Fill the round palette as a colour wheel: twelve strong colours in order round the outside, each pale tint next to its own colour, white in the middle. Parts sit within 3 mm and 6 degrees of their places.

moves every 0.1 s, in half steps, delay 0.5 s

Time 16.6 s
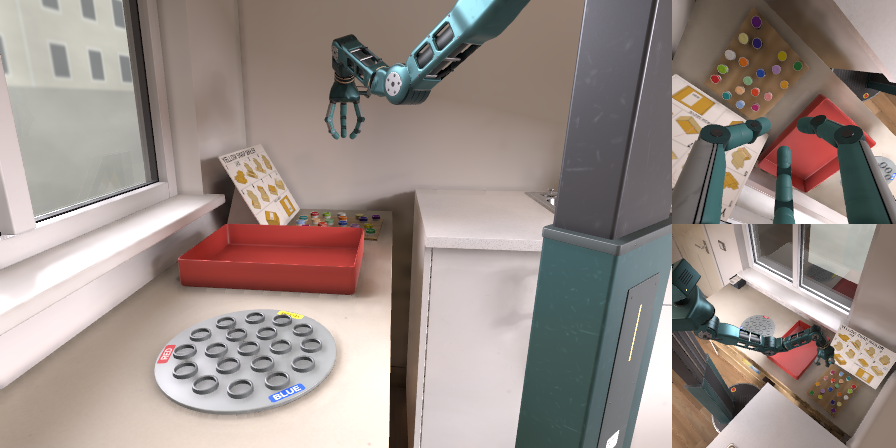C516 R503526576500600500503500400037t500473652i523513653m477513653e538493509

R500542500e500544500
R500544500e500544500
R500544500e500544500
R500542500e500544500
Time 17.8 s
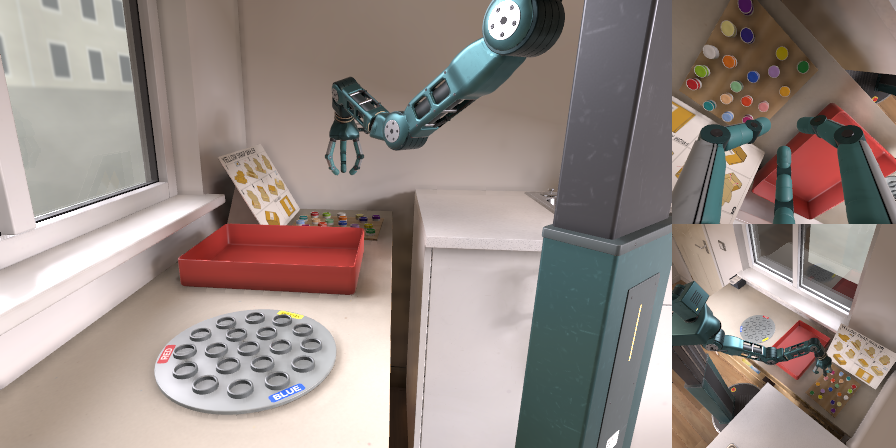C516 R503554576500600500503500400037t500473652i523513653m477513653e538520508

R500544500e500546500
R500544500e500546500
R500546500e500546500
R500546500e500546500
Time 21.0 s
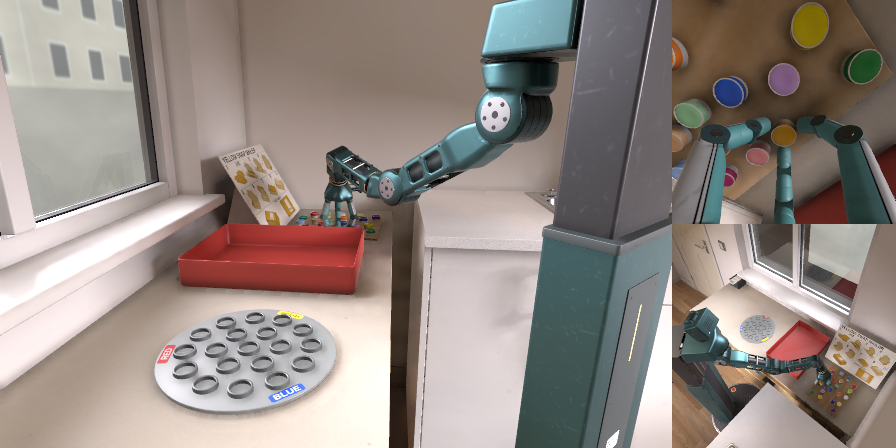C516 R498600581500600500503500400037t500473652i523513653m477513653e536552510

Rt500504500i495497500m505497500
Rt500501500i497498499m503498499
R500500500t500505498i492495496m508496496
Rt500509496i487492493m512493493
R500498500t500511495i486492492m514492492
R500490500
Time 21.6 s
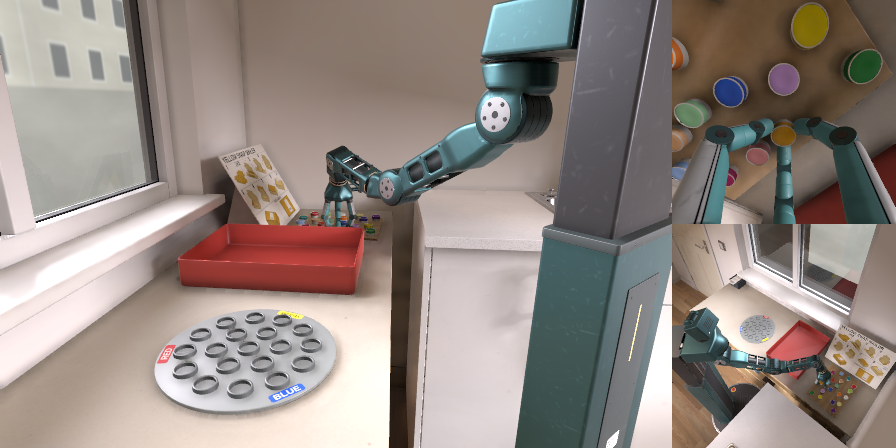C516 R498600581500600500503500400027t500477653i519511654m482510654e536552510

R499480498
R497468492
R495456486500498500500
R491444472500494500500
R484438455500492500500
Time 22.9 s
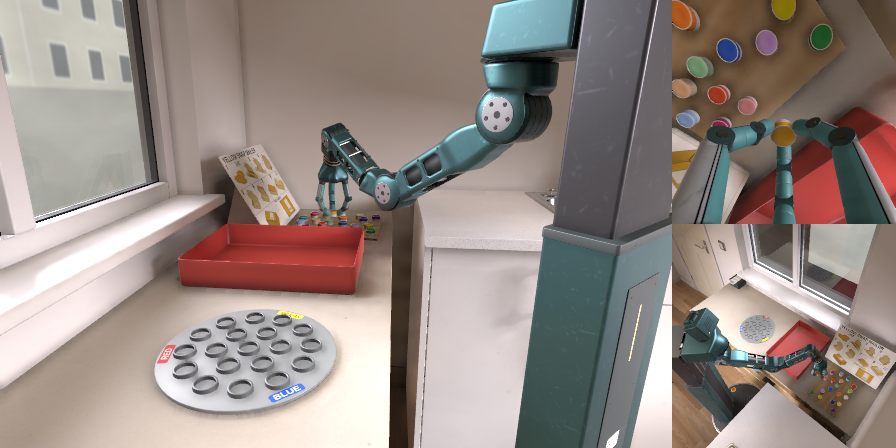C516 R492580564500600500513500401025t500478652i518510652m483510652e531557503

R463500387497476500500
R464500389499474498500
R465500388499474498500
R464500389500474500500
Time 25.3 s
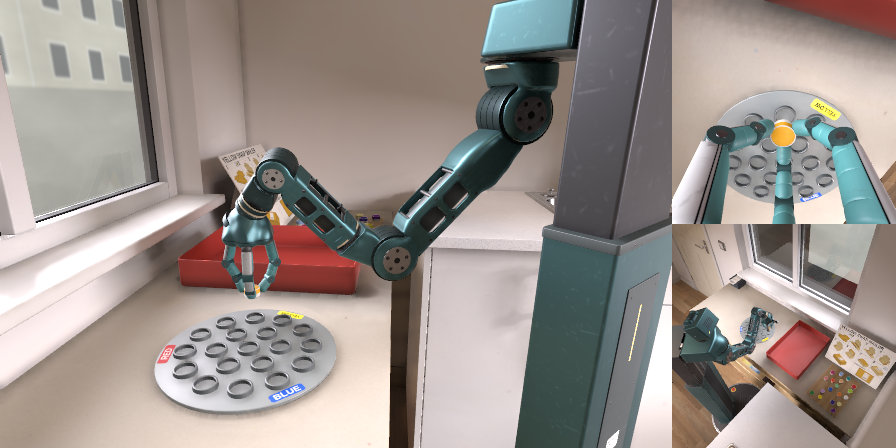C516 R455590436501600500591499459025t500478652i517510652m483510652e523572439

Ri488491493m512492494
Ri488491493m512492494
R502500503i488491493m512492494
R503500505i488491493m512492494
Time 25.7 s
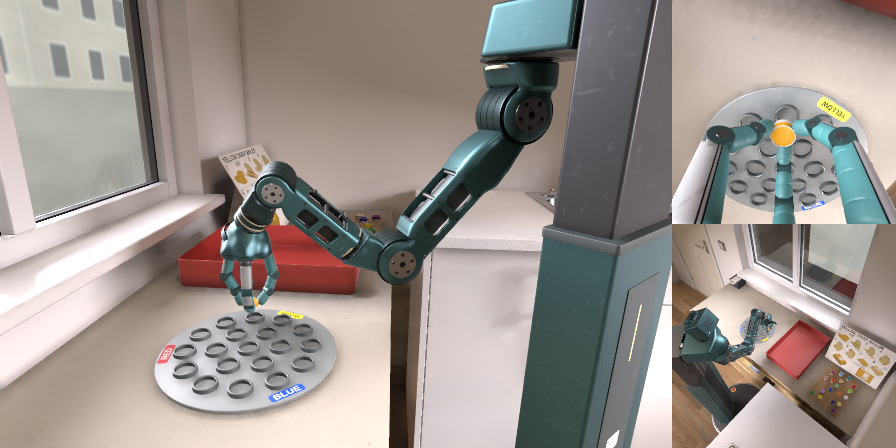C516 R455593435501600500591499459025t500478652i517510652m483510652e524573439

R506504508i488491493m512492494
R507506507i488491494m512492494
R506514505i488491494m512492494
R502522503i488491494m512492494
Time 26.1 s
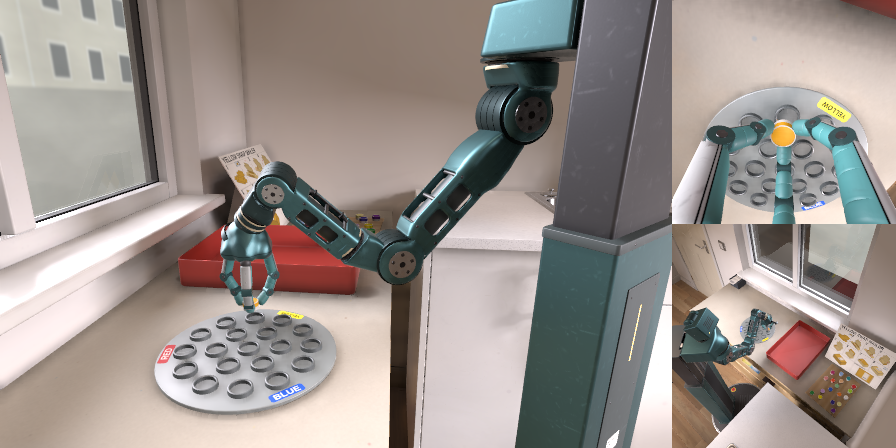C516 R455593435501600500591499459025t500478652i517510652m483510652e524573439

R501526502i488491493m512492494
R500522500i488491493m512492494
R500514500500500503500i488491493m512492494
Rt500511495i488491494m512492494
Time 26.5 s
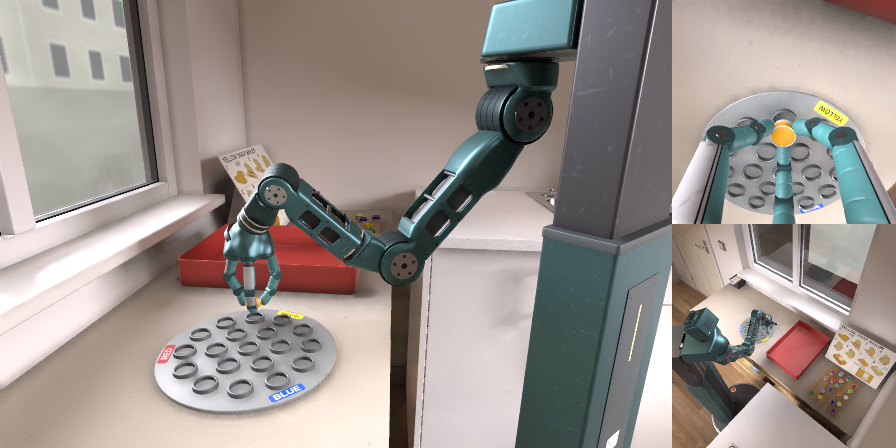C516 R456595437501600500591499459025t500478652i518510652m483510652e525574440

Ri488491494m512492494
Ri488491493m512492494
Ri488491493m512492494
Rt500505498i494495497m506496497
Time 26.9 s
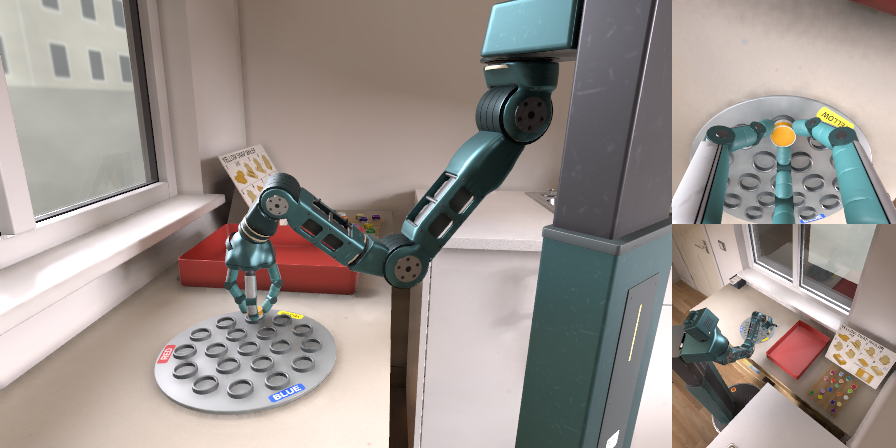C516 R456599437500600500591500459025t500478652i518510652m483510652e527576440

Rt500501500i500500501m501500500
Rt500499500i501500500m499500500
Rt500499500i501501500m498501500
Rt500498499i501501499m498501500
R500500500t500498500i502501500m498501500
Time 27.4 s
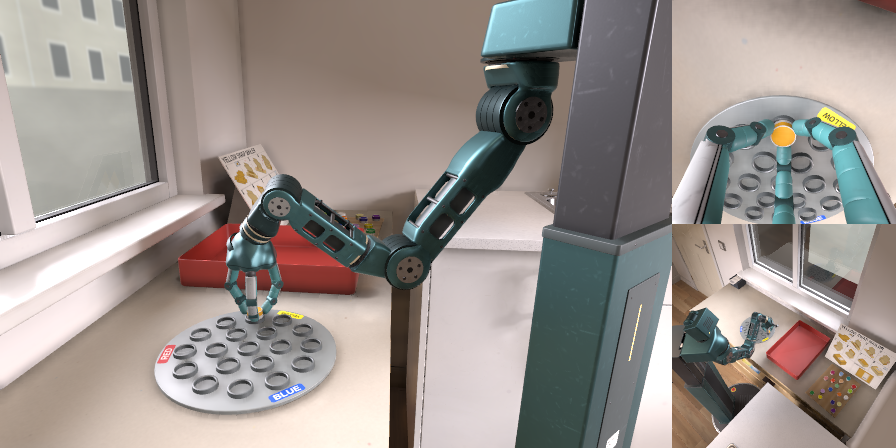C516 R456599437499600500591500459025t500478652i518510652m483510652e528576441

Rt500497500i503501500m498501500
Rt500498500i503502500m497502500
Rt500499500
Rm498501500
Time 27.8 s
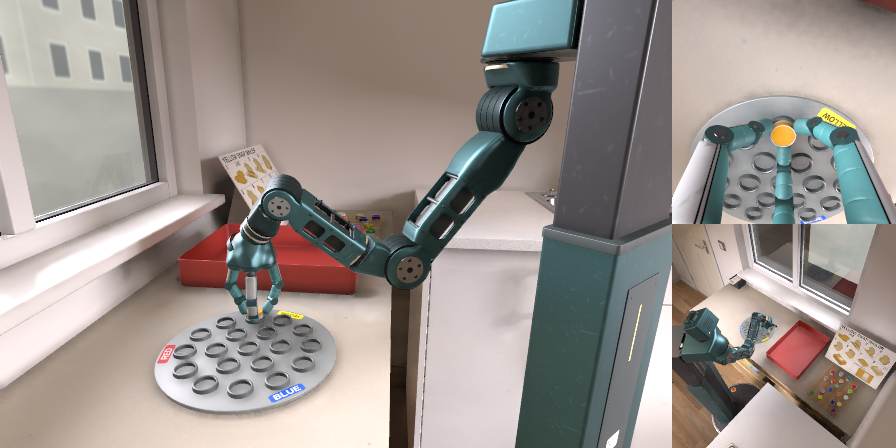C516 R456599437500600500591500459029t500476652i520511653m481511652e528576441

R500494500
R500486500m499501500
R501474504
R502462510t500499500
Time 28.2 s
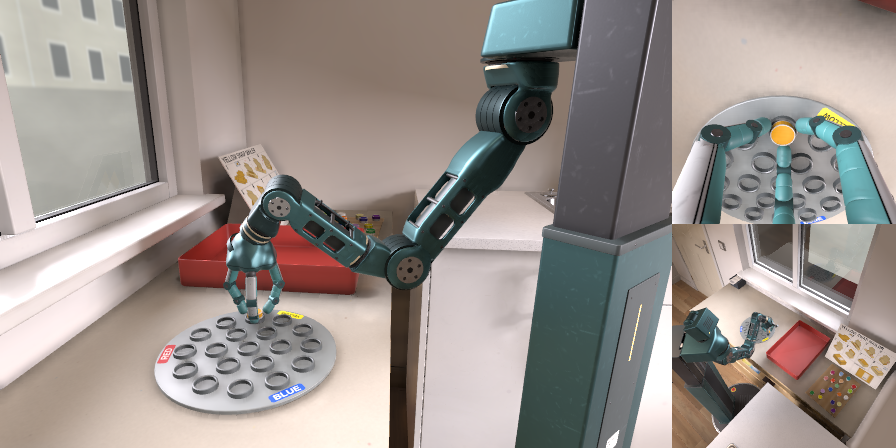C516 R456599437500600500591500459035t500473652i522513653m478513652e528576441

R506450523500504500500
R509440538499508498500
R513438557499510498500
R518440578502512499500
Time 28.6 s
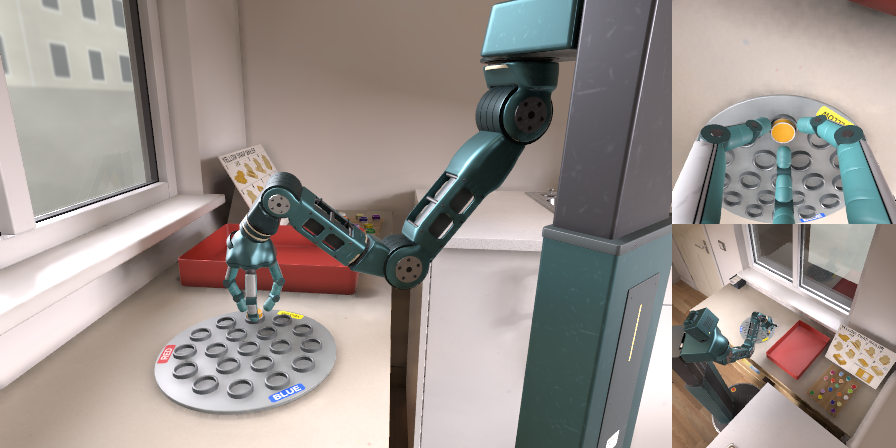C516 R456597437500600500591500459037t500473652i523513652m477513652e527575440

R524452593502516499500
R527466601500520500500
R528480607500522500500
R528490610502522499500
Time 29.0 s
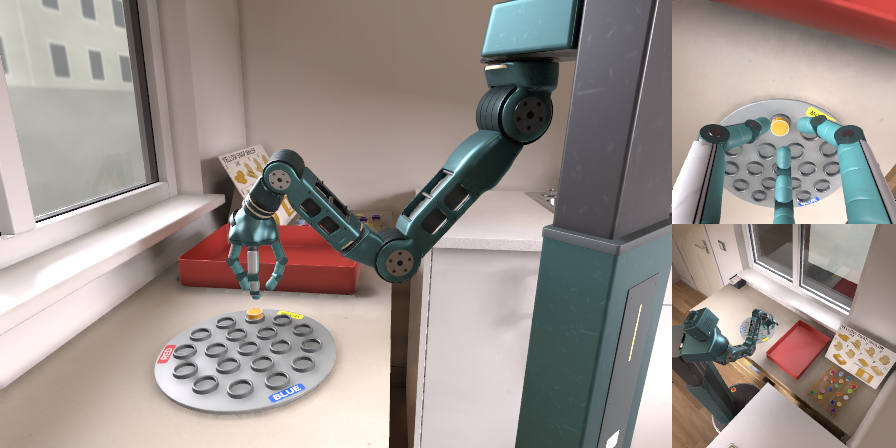C516 R458585444500600499590500455037t500473652i523513652m477514652e522572443

R529498609502520499500
R531500608500520500500
R533500606500522500500
R534500605502522499500
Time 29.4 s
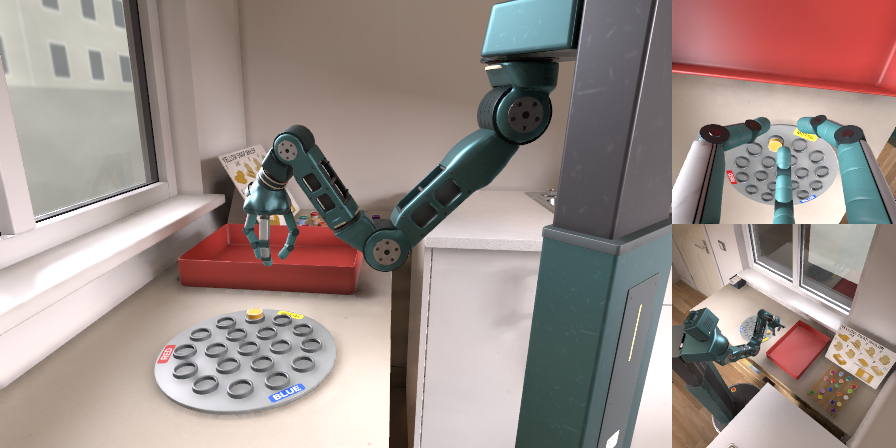C516 R463578464499600499583500444037t500473652i523513652m477514652e520570453

R537502606502522499500
R539500605500522500500
R539500605500520500500
R542500605502520499500
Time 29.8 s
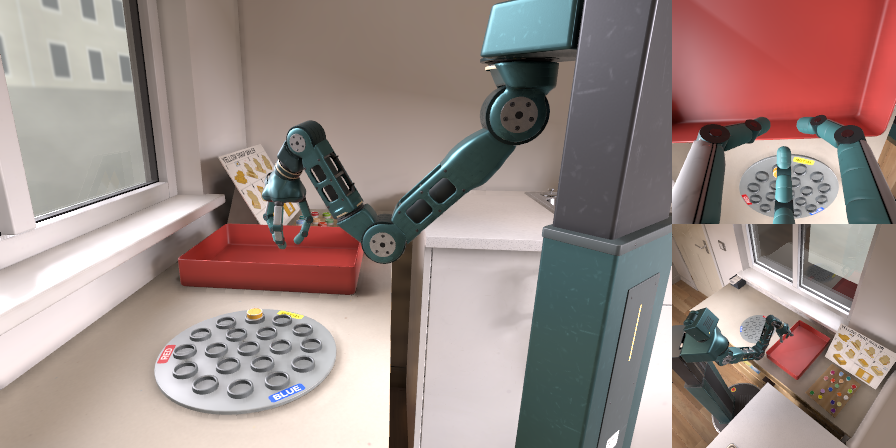C516 R469577486499600499574500432037t500473652i523513652m477514652e522571465

R543500604502520499500
R545500600500520500500
R548500601500520500500
R551500601502520499500
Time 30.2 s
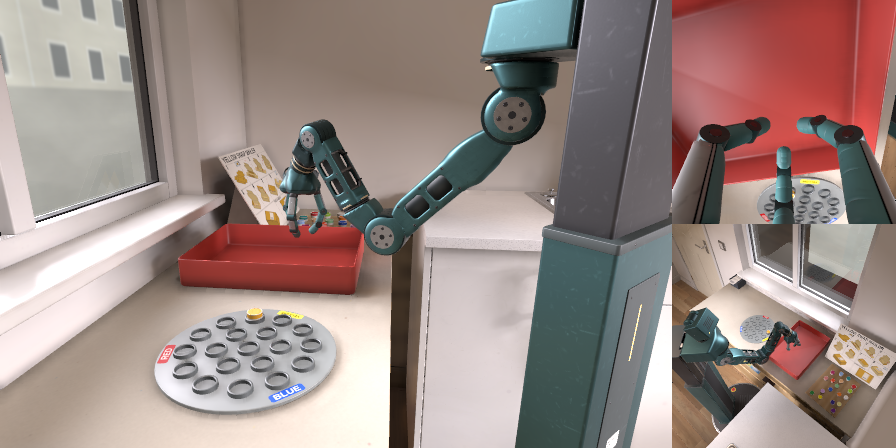C516 R476577508500600499563500422037t500473652i523513652m477514652e526570476

R553498600503518500500
R553500597501518502500
R556500598500518500500
R557502596502518499500
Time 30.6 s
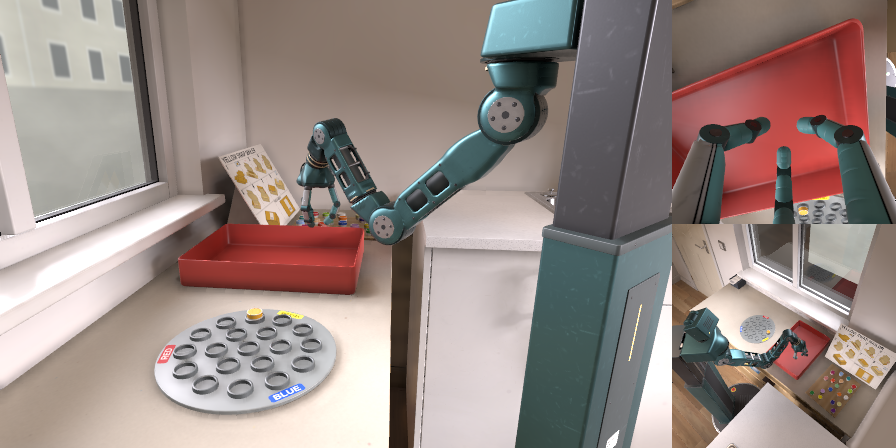C516 R486578529500600499551499414037t500473652i523513652m477514652e530568487

R559504595502516499500
R558510594501516502500
R560514593501514502500
R560522590502514499500
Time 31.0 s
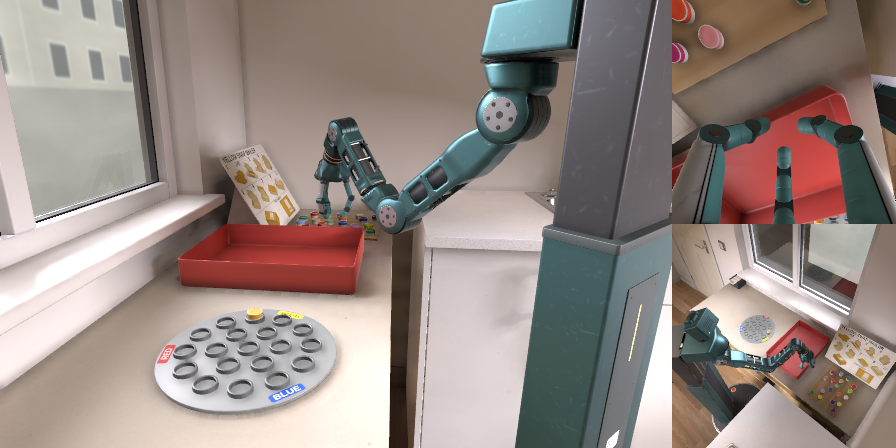C516 R496577549500600499539499408037t500473652i523513652m477514652e536565498

R559528588502514499500
R556538583503512500500
R548544572503510500500
R538548554
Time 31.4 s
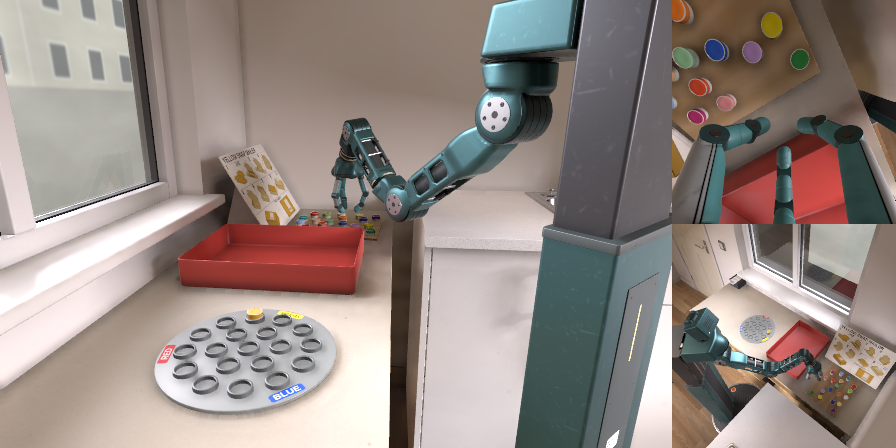C516 R508579569500600499529499404037t500473652i523513652m477514652e542560507

R524544534500504500500
R513536518
R505524507503502500500
R501512502
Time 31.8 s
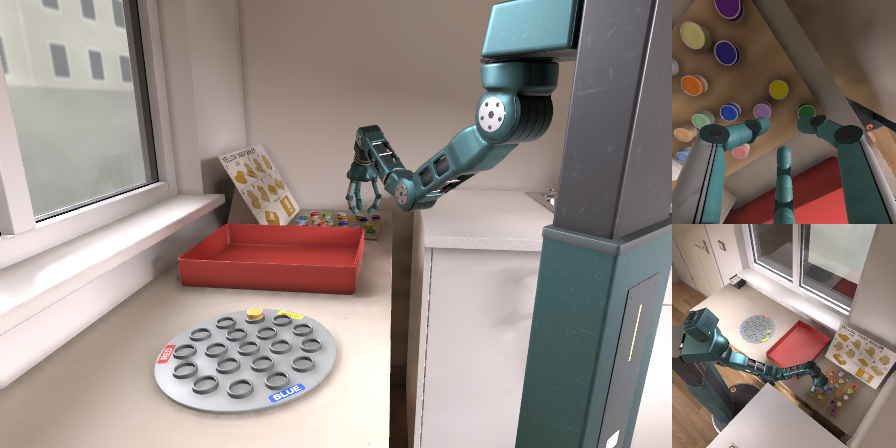C516 R520587586500600499520499402037t500473652i523513652m477514652e549556514

hold
R497500500500500500500
R499500498
R500504500
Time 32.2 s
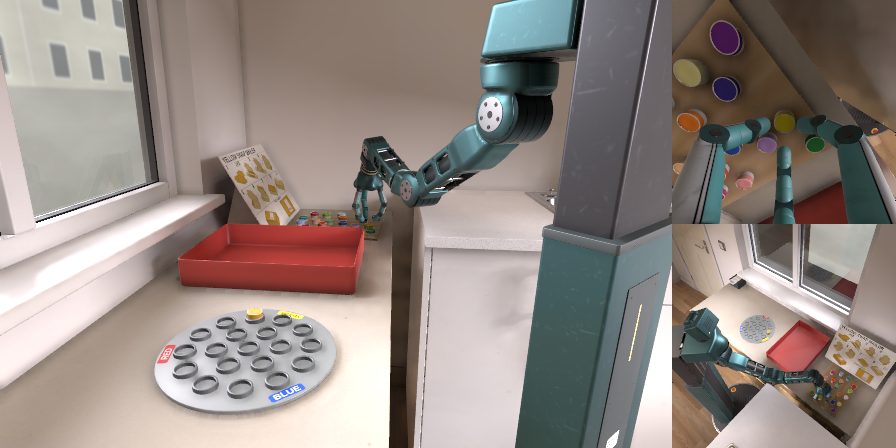C516 R523594591500600499518499402037t500473652i523513652m477514652e551556516

R502514499
R500520497
R500520497
R500516500
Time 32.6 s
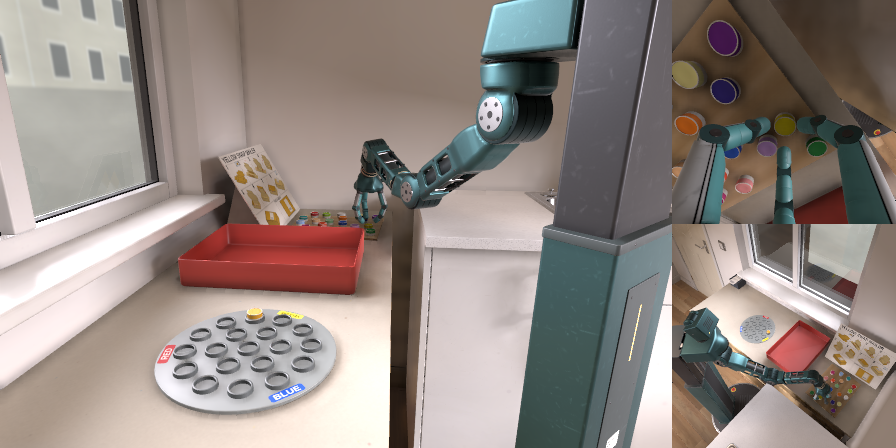C516 R523595591500600500518500402037t500473652i523513652m477514652e551556515

R500512500
R500508500
hold
hold
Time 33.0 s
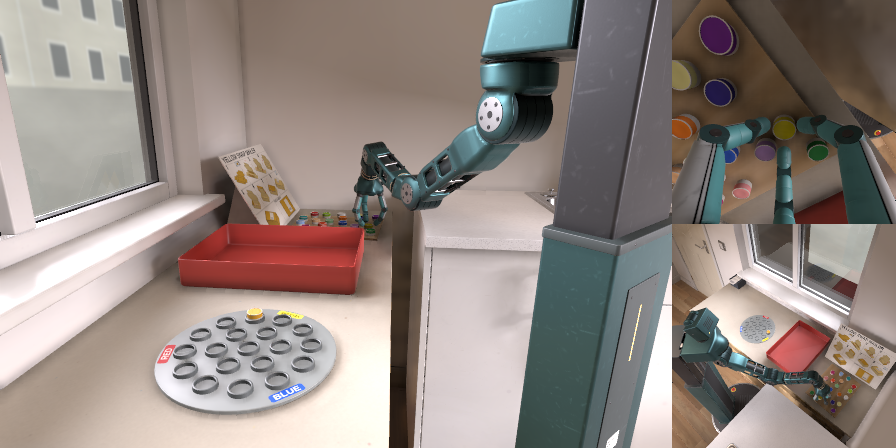C516 R523598590500600500518500402037t500473652i523513652m477514652e551557514

hold
R500498500t500504500i496497500m504498500
hold
R500498500t500504500i496497500
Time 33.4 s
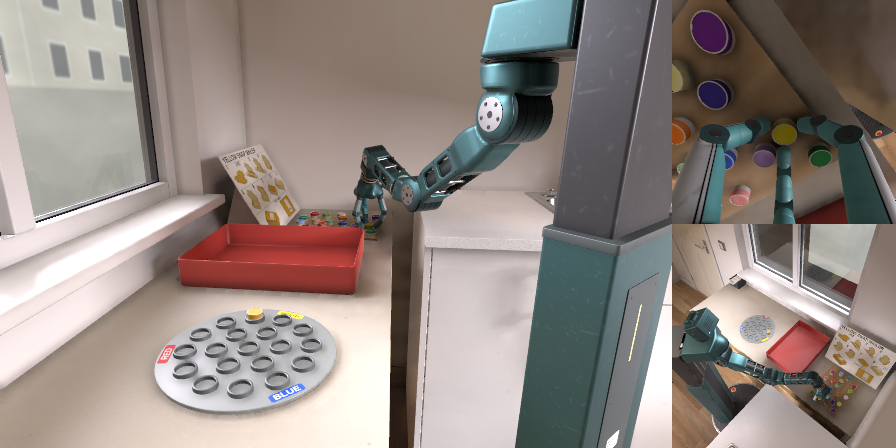C516 R523600590500600500518500402037t500473652i523513652m477514652e551558514

Rt500504500i495497500m504498500
Rt500504500i495497500m504498500
Rt500499500i500500499m504498500
Rt500502499i496498498m502499499
Rt500506497i491495495m507496496
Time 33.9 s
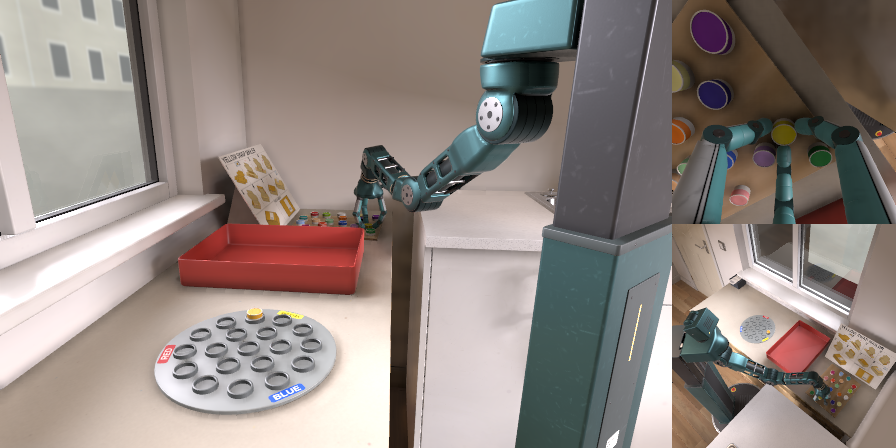C516 R523599590500600500518500402030t500476652i520511653m480512652e551558514

Rt500509497i488493495m509495495
hold
R500494500i490494495
R499486498
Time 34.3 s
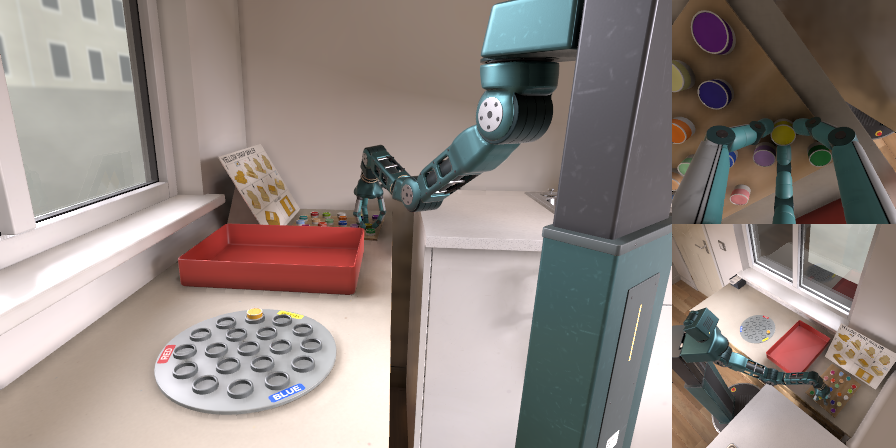C516 R523599590500600500518500402027t500476653i519511653m482511653e551558514

R495474496
R487464492500498500500
R474454484500496500500
R459448470500492500500
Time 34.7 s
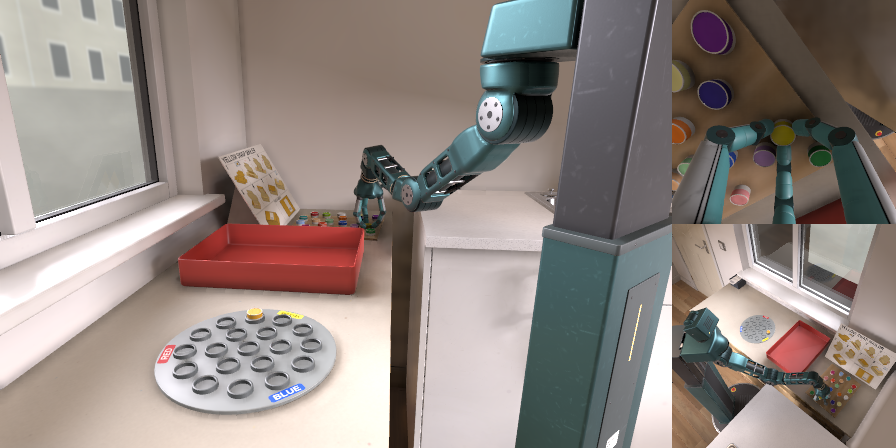C516 R523599590500600500518500402025t500478652i517510652m482510652e551558514

R441446458500490500500
R427450448500488500500
R419456440499488498500
R414464436499486498500
